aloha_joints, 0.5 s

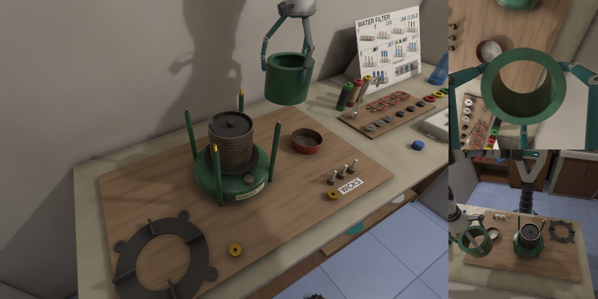R joints 110 35 -98 62 -79 96 -141, 668 -204 1029, 0 0 -100, 98 -20 0, 132, tips 0 -72 199, 63 36 200, -62 37 199. Torso joints 304. Camera 182 271 1322, 65 -32 -69, -48 -88 -5
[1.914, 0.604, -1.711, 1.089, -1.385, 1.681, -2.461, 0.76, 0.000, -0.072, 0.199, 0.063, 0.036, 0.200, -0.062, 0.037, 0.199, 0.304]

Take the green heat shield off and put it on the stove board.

[1.764, 0.656, -1.738, 1.031, -1.451, 1.536, -2.518, 0.67, 0.000, -0.055, 0.201, 0.040, 0.023, 0.200, -0.040, 0.024, 0.200, 0.304]
